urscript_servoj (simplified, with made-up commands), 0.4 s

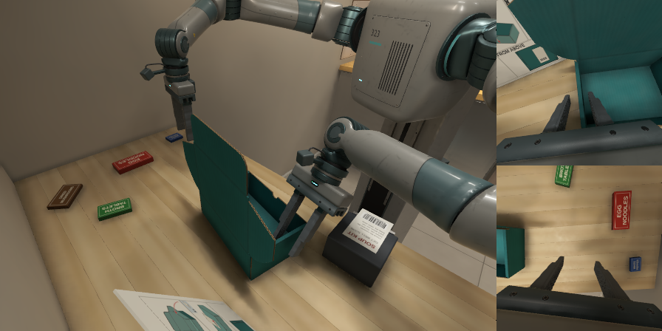R joints 102 30 -113 87 -78 74 -140, 672 -188 1027, -1 0 -100, 23 -97 0, 76. L joints 70 51 -94 137 -142 93 -77, 519 256 947, 48 14 -87, 27 -96 0, 44. Torso joints 794. Base. Camera 727 563 1405, -28 -77 -57, -94 33 2
right: servoj([1.7766, 0.5299, -1.9711, 1.5232, -1.3659, 1.2938, -2.4458])
right: rq_move(104)
left: servoj([1.2236, 0.8951, -1.6363, 2.3997, -2.4781, 1.6314, -1.3394])
left: rq_move(167)
set_torso([0.794])
set_base([0.000, 0.000, 0.0000])

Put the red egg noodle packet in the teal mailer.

right: servoj([1.7406, 0.4969, -1.9498, 1.3247, -1.3495, 1.3199, -2.7081])
left: servoj([1.3978, 1.0665, -1.4789, 2.3204, -1.8888, 1.5730, -1.6185])
left: rq_move(133)
set_base([0.000, 0.000, -0.0002])
